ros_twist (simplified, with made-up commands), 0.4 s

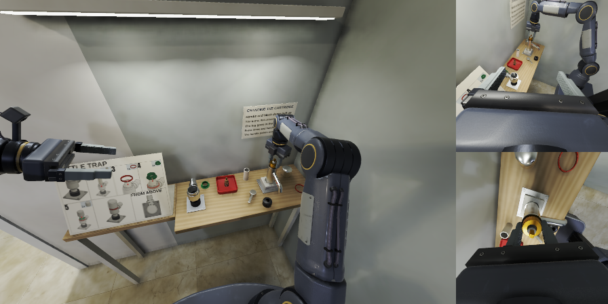R 573 -340 169, 0 0 -100, -91 -41 0, 39. L 398 236 425, 24 -87 -43, -94 -32 12, 110. Base. Camera 58 -15 684, 77 -14 -62, -17 -98 0

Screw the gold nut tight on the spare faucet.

right_twist: {linear: {x: 0.000, y: 0.000, z: 0.000}, angular: {x: 0.00, y: 0.00, z: -2.03}}
right_gripper: {position: 0.029}
left_twist: {linear: {x: 0.000, y: 0.000, z: 0.000}, angular: {x: 0.00, y: 0.00, z: 0.00}}
left_gripper: {position: 0.110}
cmd_vel: {linear: {x: 0.000, y: 0.000}, angular: {z: 0.000}}
